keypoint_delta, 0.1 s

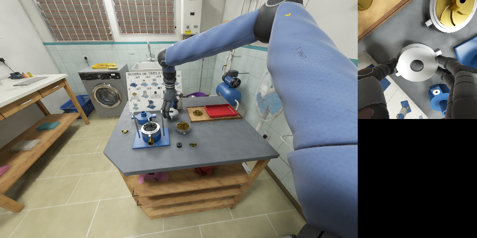R -55 450 702, 0 100 -1, -46 -1 -89, 92, tips 0 -59 176, 15 55 178, -15 54 178. Base. Head -12 36. Camera 506, 0 59 81, 100 0 0

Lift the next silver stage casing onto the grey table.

R502520504493499489507501515t500522498i500483499m500483498 B500500500 E500500
